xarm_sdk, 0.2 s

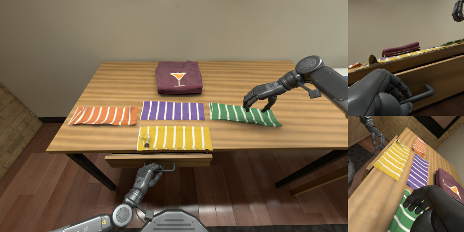R 537 -364 922, 0 0 -100, 12 99 0, 53, tips 15 13 124, 21 81 125, 4 81 125, -12 81 121, -28 84 109. L 336 63 716, 48 -52 -70, -82 0 -57, 3, tips 15 -42 123, 21 -62 125, 2 -56 127, -12 -52 121, -29 -56 109. Base. Head 0 46. Camera 99 -1 1377, 66 0 -75, 0 -100 0
right.set_servo_cartesian([536.9, -364.3, 921.9, 179.8, 0.0, 173.2])
right.set_gripper_position(468)
right.move_thumb(14.9, 12.9, 124.5)
right.move_index(20.8, 80.7, 125.3)
right.move_middle(4.3, 80.8, 125.2)
right.move_ring(-12.4, 81.4, 121.3)
right.move_little(-27.7, 83.6, 109.3)
left.set_servo_cartesian([335.5, 62.6, 715.6, -141.2, -25.5, -109.3])
left.set_gripper_position(23)
left.move_thumb(14.7, -41.7, 123.2)
left.move_index(20.9, -62.4, 125.4)
left.move_middle(2.0, -56.2, 127.1)
left.move_ring(-12.1, -52.2, 121.5)
left.move_little(-28.9, -55.7, 109.4)
base.move(0.0, 0.0, 0.0)
head.move(0.0, 45.8)

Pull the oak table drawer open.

right.set_servo_cartesian([536.0, -364.3, 922.4, 179.8, 0.1, 173.2])
right.move_thumb(15.1, 13.2, 124.4)
right.move_index(20.8, 80.4, 125.3)
right.move_middle(4.3, 80.9, 125.2)
right.move_ring(-12.4, 81.6, 121.3)
right.move_little(-27.6, 82.9, 109.2)
left.set_servo_cartesian([321.8, 62.8, 717.6, -141.5, -25.5, -109.2])
left.set_gripper_position(0)
left.move_thumb(20.3, -73.6, 105.5)
left.move_index(20.1, -41.5, 117.3)
left.move_middle(4.6, -43.7, 120.5)
left.move_ring(-11.4, -47.6, 119.5)
left.move_little(-27.9, -54.5, 108.7)
base.move(0.2, 0.0, 0.0)
